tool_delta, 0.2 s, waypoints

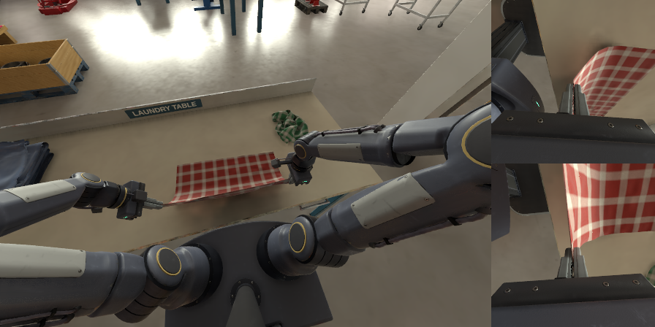R 182 585 294, 0 100 2, -20 -1 98, 2. L -318 585 192, 44 89 11, -20 -2 98, 2. Base. Head -12 57. Camera 1570, 0 84 54, 100 0 0

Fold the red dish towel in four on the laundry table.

R499484510502500500498 L505483509502500499498 B500500500
